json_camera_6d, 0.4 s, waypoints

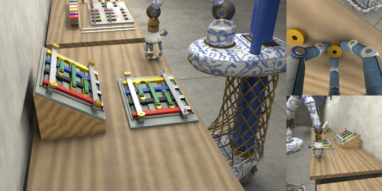R 52 -210 1879, 0 87 50, 17 49 -85, 26, tips 0 -20 147, 19 11 147, -19 11 147. Base. Camera 784, 0 -86 -51
{"arm": {"position": [0.052, -0.210, 1.879], "rotation": [0.985, -0.085, 0.151, 0.173, 0.492, -0.853], "gripper": 0.026, "thumb": [0.000, -0.020, 0.147], "index": [0.019, 0.011, 0.147], "middle": [-0.019, 0.011, 0.147]}, "base": [0.000, 0.000, 0.000]}

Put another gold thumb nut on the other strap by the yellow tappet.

{"arm": {"position": [0.052, -0.210, 1.879], "rotation": [0.985, -0.085, 0.151, 0.173, 0.492, -0.853], "gripper": 0.009, "thumb": [0.000, -0.006, 0.141], "index": [0.003, 0.002, 0.139], "middle": [-0.005, 0.003, 0.140]}, "base": [0.000, 0.000, 0.000]}
